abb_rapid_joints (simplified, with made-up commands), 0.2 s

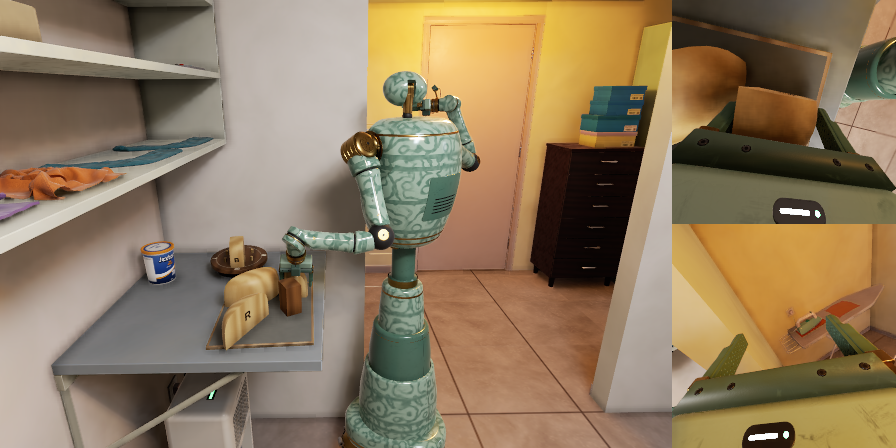R joints 7 60 58 135 -104 84 -7, 323 -360 644, 86 50 -7, 48 -86 -18, 110. L joints -30 1 60 112 84 -114 -52, 105 472 56, 30 -18 -94, -61 -79 -5, 90. Torso joints 628. Base. Camera -1029 1234 718, 73 -61 -31, -65 -76 -1
T_ROB_R: MoveAbsJ [6.9,59.5,57.7,134.6,-104.5,84.3,-6.8], v10, fine, tool0;
T_ROB_R: g_MoveTo 110.0;
T_ROB_L: MoveAbsJ [-29.8,0.6,59.7,112.4,84.1,-114.4,-51.7], v10, fine, tool0;
T_ROB_L: g_MoveTo 90.0;
Set_torso [628.2];
Set_base [0.0,0.0,0.0];

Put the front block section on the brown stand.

T_ROB_L: MoveAbsJ [-29.7,0.6,59.6,112.4,84.0,-114.3,-51.7], v10, fine, tool0;
T_ROB_L: g_MoveTo 71.4;
Set_base [0.1,-0.1,0.0];
